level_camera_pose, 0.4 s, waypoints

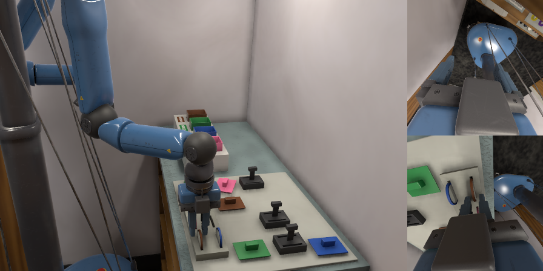R 0 565 722, 0 100 0, -98 0 -20, 20. L -387 552 1315, 0 100 0, 44 0 -90, 94. Base. Camera 617, 1 40 92, 100 -2 0
R500641431500600500402500480020 L403638579500600500544500410094 B500500500

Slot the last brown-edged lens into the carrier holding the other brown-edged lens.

R500641431500600500402500480000
